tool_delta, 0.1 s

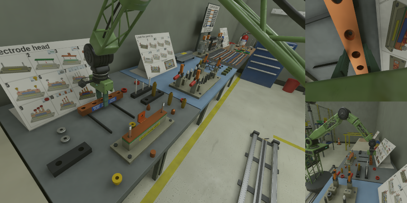R -194 431 589, 0 100 0, -79 0 61, 36. Base. Camera 446, 7 55 83, 99 -12 0

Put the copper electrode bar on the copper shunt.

R500500499500500500464 B500500500
